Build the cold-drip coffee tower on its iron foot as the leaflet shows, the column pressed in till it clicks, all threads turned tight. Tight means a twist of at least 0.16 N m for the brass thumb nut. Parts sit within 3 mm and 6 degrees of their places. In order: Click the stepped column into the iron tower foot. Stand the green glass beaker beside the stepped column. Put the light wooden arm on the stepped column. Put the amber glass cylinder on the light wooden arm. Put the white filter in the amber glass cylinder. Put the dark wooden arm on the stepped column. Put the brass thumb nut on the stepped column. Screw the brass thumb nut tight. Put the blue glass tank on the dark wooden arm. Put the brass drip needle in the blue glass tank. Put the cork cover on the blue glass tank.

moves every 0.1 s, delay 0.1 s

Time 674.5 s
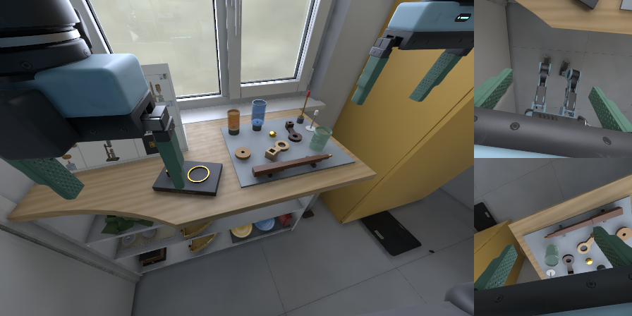C543 R569534323500600499401500488110e612488260 L466539279500600500599501512110e393505266 E493544

hold
R500497500 L500497500e501506506
R500490500e499490498 L500491499e504512514
R500483499e498482496 L500483499e508512518
R500477499501500500500e497477496 L500477500501500500500e510507516
R500472499e496475496 L501472500e512501514
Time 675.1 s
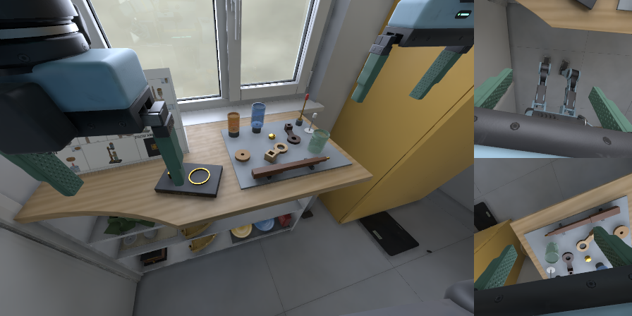C543 R569532325500600500401500488110e611487260 L466538281500600500599500512110e396515274 E493544

R500473500e496476497 L501474499e510494508
R500478500e497478498 L500479500e505488502
R500481500e498479498 L500481500e501483498
R500479500e498478498 L500479500e501480496
R500479500e498478498 L500480500e500480496
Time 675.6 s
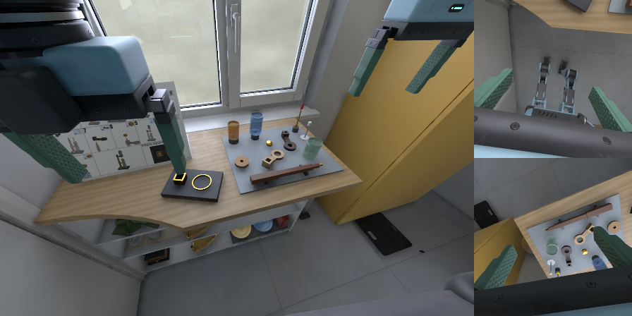C543 R568531329500600500401500488110e609488263 L465538285499600501599500512110e398521280 E493544

R500484501e498479499 L500484500e499482496
R500492502499500500500e499483501 L500491501499500500500e498487496
R500499502 L500498502
R500502501
L500501500
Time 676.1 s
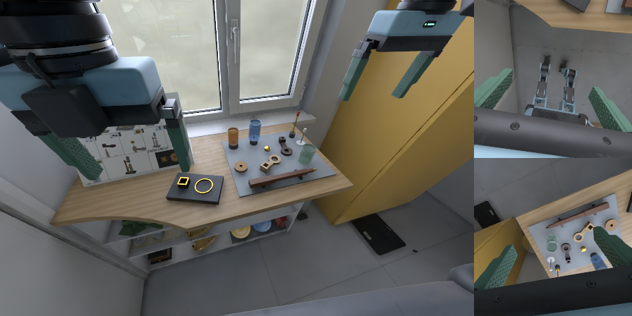C543 R568536332500600499401500488110e608488266 L465542288499600499599501512110e397523281 E493544

hold
hold
B500500501
B500498508
B499494519
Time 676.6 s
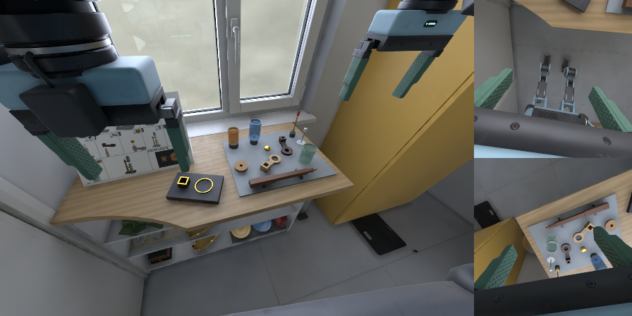C543 R568535332500600499401500488110e608488266 L465541288499600500599501512110e398522282 E493544

B498491532
B498488543
B498485553
B498482561
B498480567
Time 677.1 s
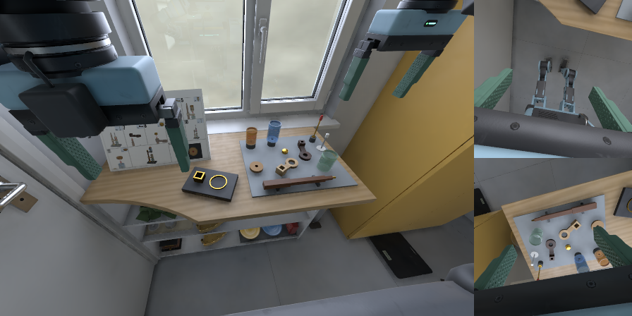C543 R568535332500600499401500488110e608488266 L465541288500600500599500512110e398522281 E493544

B498479572
B498478576
B498478577
B498479576
B498480573
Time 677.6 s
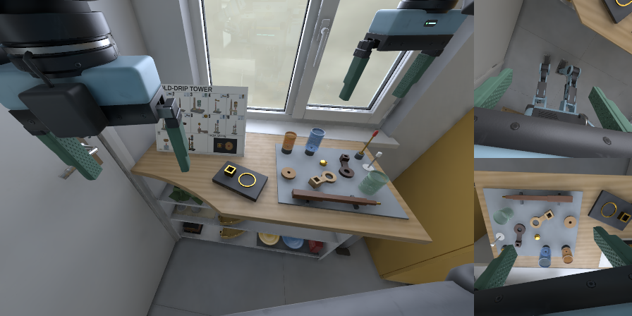C543 R568535332500600499401500488110e608488266 L465541288499600500599501512110e397522281 E493544

B498481567
B499483559
B499485551
B498488542
B498491531
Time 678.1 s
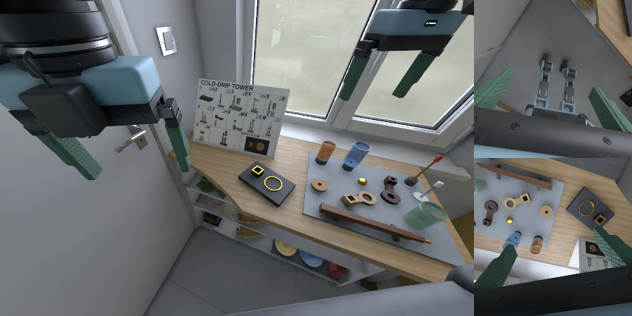C543 R568535332500600499401500488110e608488265 L465541288499600500599501512110e398522282 E493544

B499495518
B500498507
hold
hold
hold
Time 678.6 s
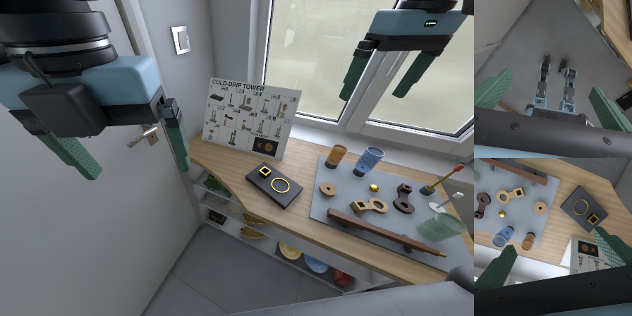C543 R568535332500600499401500488110e608488266 L465541288499600500599501512110e398522281 E493544

hold
E490498
E465494
E431488
E400482
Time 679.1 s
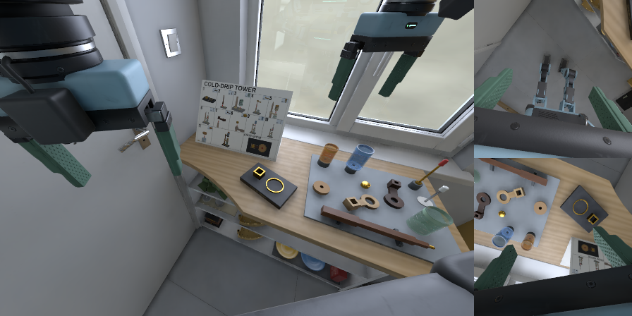C542 R555536339500600499403500477110e603488279 L458542283499600500597501523110e392523268 E486542

E382479
E383479
E401482
E436488
hold
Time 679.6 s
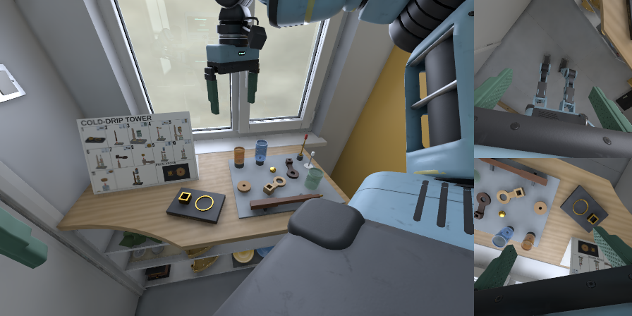C536 R488538351501600500430500428110e561490326 L436544252500600499570501572110e388525205 E454536

hold
hold
hold
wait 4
R500500501501499500500
R500500503502497501500
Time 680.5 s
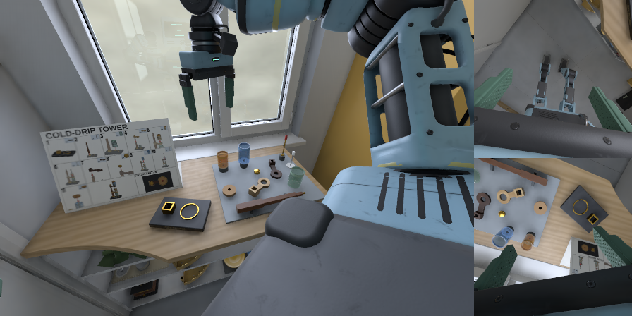C536 R483538351501600500433500425110e557490328 L436544250500600499567501575110e389525200 E452536

R499500505503496502500e502498498
R499500507504494502500e502496496
R500499508505493502500e503496496
R499499510506491502500e504497496
R499499512508489502500e505496495
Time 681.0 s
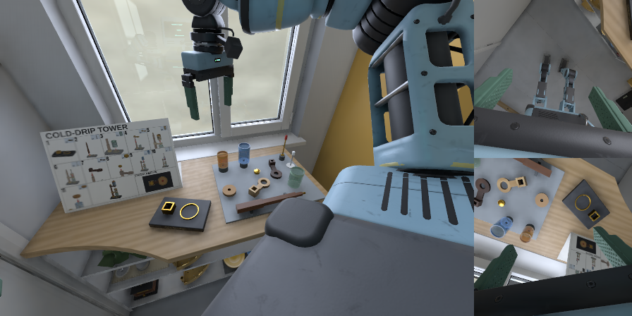C536 R483538355496600508443505418110e558489327 L436544250500600499567501574110e389525200 E452536

R500498513509488502500e506496494
R500497515510487502500e508495494
R500496516512485502500e508495493
R500495518513483501500e509495492
R501494519514481500500e509495492
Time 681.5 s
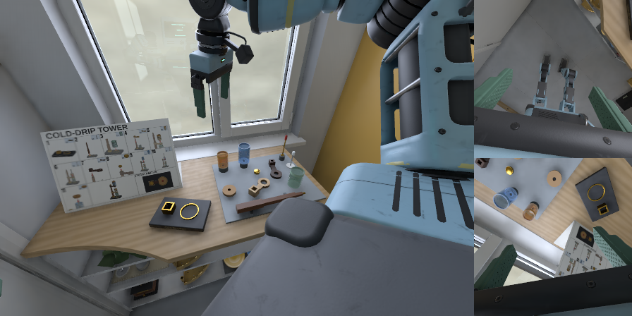C536 R483536362489597524464519409110e562487323 L436544250500600499567501575110e389525200 E452536

R502491520515480500500e511494490
R503490520517479499500e512494490
R504489520518478497500e512494490
R504487520519477495500e512494489
R504487519520476494500e512495488
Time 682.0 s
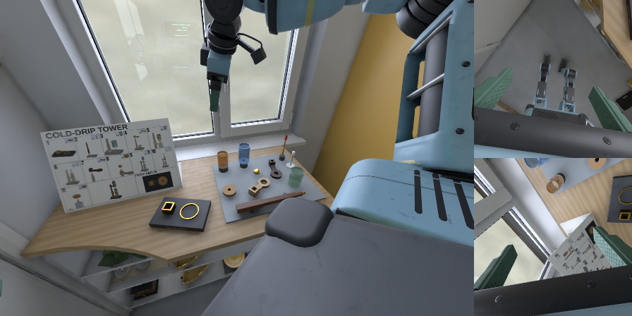C536 R484532374478586545502547412110e568484318 L436544250500600499567501575110e389525200 E452536

R505485518521475493500e514496487
R507484517523475491500e515496487
R508483516524475489500e515496486
R508482514525475488500e516497486
R508482512526475486500e517498486
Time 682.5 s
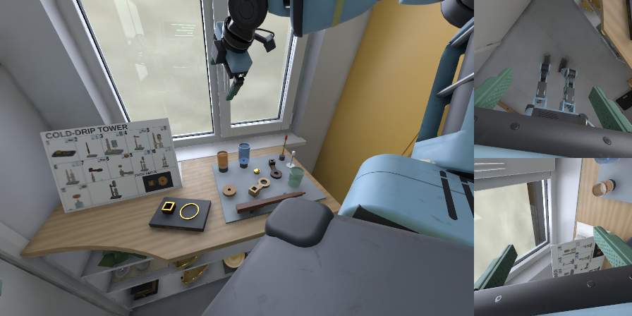C536 R487523383464568564548572450110e577482311 L436544250500600499567501575110e389525200 E452536

R510482510527475485500e517499485
R511482508529474484500e519500484
R512482506531475483500e520501485
R514482505534474481500e522503485
R516486502535474482500e523506486
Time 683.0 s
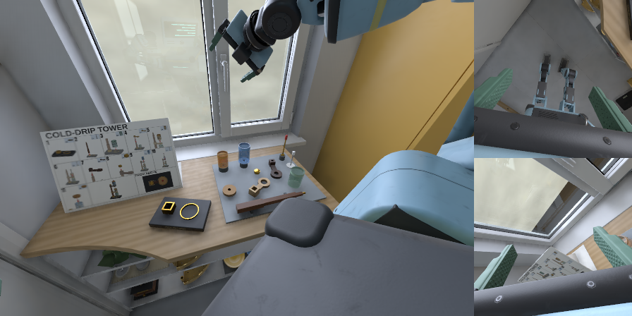C536 R493513388446543573577561521110e587482303 L436544250500600500567501575110e389525200 E452536

R516491499533476484500e523509488
R515498496529478486500e521510492
R514506494523480488500e519511495
R512512492518482490500
R512518491514483491500
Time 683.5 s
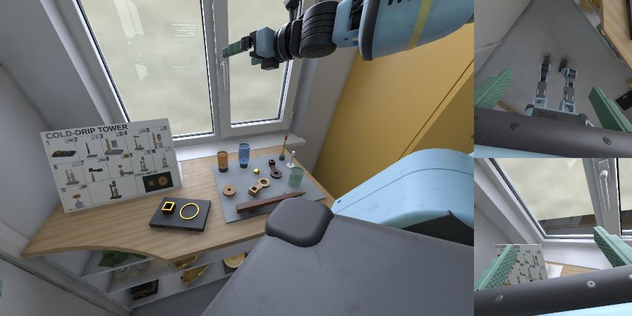C536 R501512386425523562565513575110e599488299 L436544250500600499567501575110e389525200 E452536

R512524489510483491500e512511500
R512528487507484491500e512512501
R513532486505484490500e511511502
R514535484504484489500e509510502
R515538482502485489500e508510502
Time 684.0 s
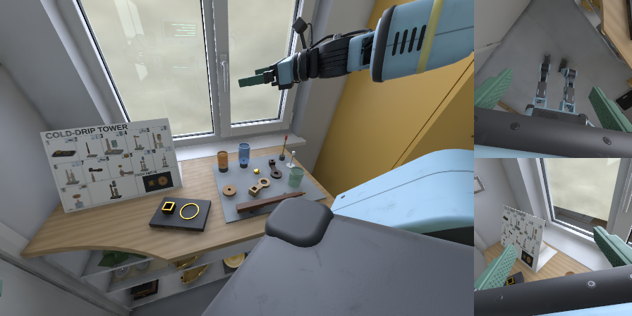C536 R509528378412530537535489593110e605494299 L436544250500600500567501575110e389525200 E452536

R516540481500485489500e508510502
R517539480499485489500e507509502
R519539480499486489500e506508502
R519538480498487489500e506508502
R520537480497488488500e505508502
